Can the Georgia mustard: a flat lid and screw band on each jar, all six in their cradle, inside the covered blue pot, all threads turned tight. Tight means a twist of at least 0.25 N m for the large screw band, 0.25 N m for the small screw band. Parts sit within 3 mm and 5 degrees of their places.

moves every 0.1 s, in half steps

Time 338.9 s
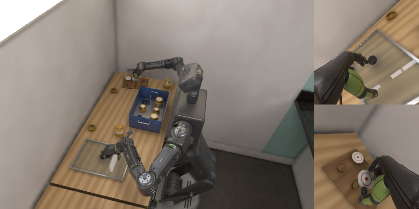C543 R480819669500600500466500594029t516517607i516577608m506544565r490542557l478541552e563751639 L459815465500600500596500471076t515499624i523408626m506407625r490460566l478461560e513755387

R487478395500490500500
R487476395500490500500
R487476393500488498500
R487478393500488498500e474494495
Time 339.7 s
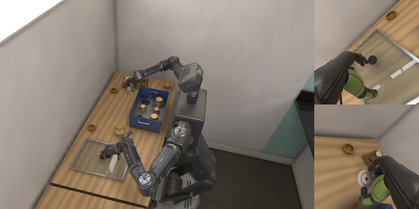C543 R473810623500600500451500587029t516517607i516577608m506544565r490542557l478541552e554749637 L458815465500600500596500471076t515499624i523408626m506407625r490460566l478461560e513755387

R487478395500488500500
R487478395500488500500e443492479
R487478395500488500500t501505498m500501500
R489478394500488500500
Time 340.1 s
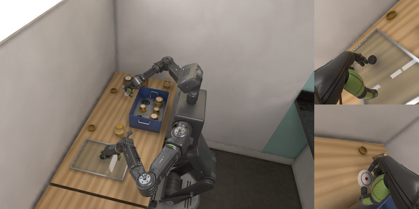C543 R470806601500600501444499583029t517517607i516578608m506544565r490542557l478541552e542748632 L459816465500600500596500471076t515499624i523408626m506407625r490460566l478461560e513755387

R486478393498488500500
R487480395498488498500
R487478395500488500500e429490449
R487478396500488500500t500502499e431488442
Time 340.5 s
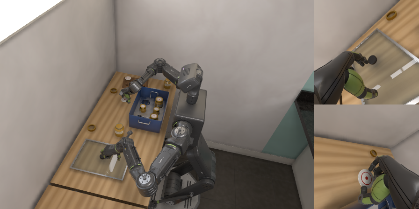C543 R467802578500600501436499577029t517518607i516579608m506545565r490542557l478541552e528747623 L458815465500600500596500471076t515499624i523408626m506407625r490460566l478461560e513755387

R487478396500488500500e435490440
R489482396500488500500e435496431
R489486394498488500500e441492428
R487494395498488500500e443476422
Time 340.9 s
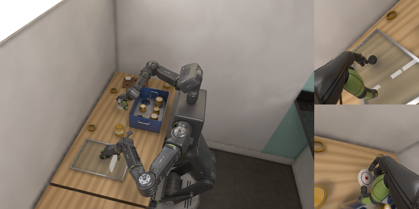C543 R464799555500600500430500571029t517518607i516579608m506545565r490542557l478541552e514745609 L458816465500600500596500471076t515499624i523408626m506407625r490460566l478461560e513755387

R488510400500490500500e449484420
R488526411500492500500e456506421
R493548434
R496554460498498502500
